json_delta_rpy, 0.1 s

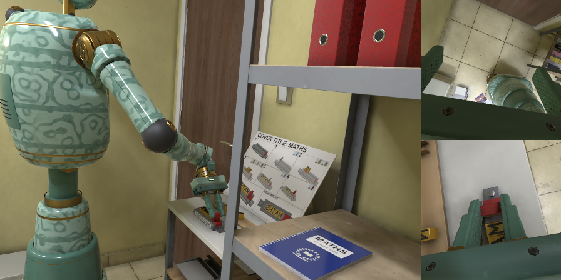R 320 -477 49, -14 -64 -76, -98 21 0, 23. L 333 391 466, 43 -3 -90, -3 -100 2, 110. Base. Camera -383 -1201 481, 66 73 -19, 75 -66 7

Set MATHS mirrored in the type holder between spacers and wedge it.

{"right": {"grip": 0.35}}
